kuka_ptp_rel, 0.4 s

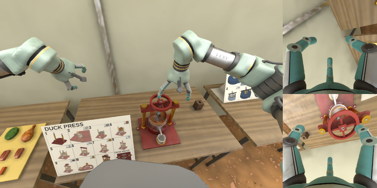R joints 92 27 -79 98 -139 124 150, 536 -109 362, 16 -3 -99, 54 84 6, 140, tips 0 -78 147, 68 39 147, -68 39 147. L joints 106 68 -93 126 -152 104 -141, 526 381 424, 63 22 -74, -73 -17 -67, 84, tips 0 54 147, 41 -24 147, -42 -24 147. Torso joints 500. Base. Head 6 44. Camera 111 10 739, 71 7 -70, 10 -100 0

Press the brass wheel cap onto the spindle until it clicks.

R: PTP_REL {A1 3.86, A2 11.80, A3 -1.94, A4 12.81, A5 -3.57, A6 -4.14, A7 -8.30}
R: GRIP(140.1)
L: PTP_REL {A1 -5.15, A2 4.96, A3 -2.57, A4 3.59, A5 0.81, A6 -2.60, A7 -0.42}
L: GRIP(52.1)
L: SET_thumb({thumb_x 0.0, thumb_y -12.5, thumb_z 0.0})
L: SET_index({index_x -11.3, index_y 7.3, index_z 0.1})
L: SET_middle({middle_x 12.2, middle_y 6.8, middle_z 0.1})
